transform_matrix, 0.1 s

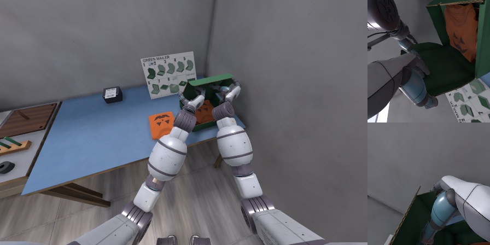R 863 -254 1032, 97 25 -2, 25 -97 0, 119, tips 16 -32 143, 30 107 155, 6 130 154. L 779 -29 1022, 93 37 -1, -37 93 1, 81, tips 21 -8 153, 30 -109 155, 6 -109 154. Base. Head 0 50. Camera 183 0 1457, 64 0 -77, 0 -100 0
right matrix: 0.020 0.248 0.969 0.863 0.006 -0.969 0.248 -0.254 1.000 0.001 -0.020 1.032; gripper: 0.119; thumb: 0.016 -0.032 0.143; index: 0.030 0.107 0.155; middle: 0.006 0.130 0.154
left matrix: -0.007 -0.371 0.929 0.779 0.004 0.929 0.371 -0.029 -1.000 0.007 -0.005 1.022; gripper: 0.081; thumb: 0.021 -0.008 0.153; index: 0.030 -0.109 0.155; middle: 0.006 -0.109 0.154
base: 0.000 0.000 0.000
head: 0.001 0.874

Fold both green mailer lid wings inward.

right matrix: 0.033 0.244 0.969 0.862 0.015 -0.970 0.244 -0.252 0.999 0.006 -0.035 1.030; index: 0.030 0.105 0.156; middle: 0.006 0.131 0.154
left matrix: -0.006 -0.370 0.929 0.778 0.001 0.929 0.370 -0.031 -1.000 0.003 -0.005 1.020; gripper: 0.077; thumb: 0.023 -0.012 0.154
